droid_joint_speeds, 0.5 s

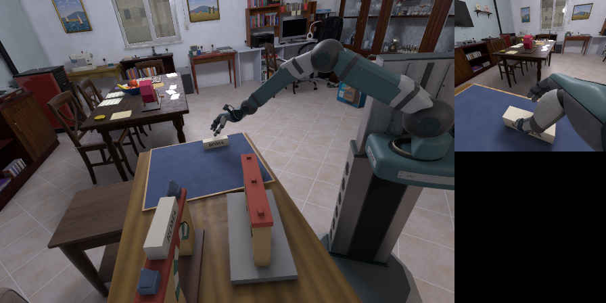R joints 106 55 77 -5 57, -122 -755 96, 36 -58 -73, -85 -53 0, 52, tips 15 13 124, 21 80 125, 4 80 125. Torso joints 636. Base. Camera 793 -354 589, -79 -30 -53, -30 95 -9

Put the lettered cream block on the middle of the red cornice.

[0.00, 0.03, -0.02, -0.01, 0.00, 0.46, 0.000, 0.000, 0.000, 0.000, 0.000, 0.000, 0.000, 0.000, 0.000, 0.000, 0.000, 0.000, 0.000]
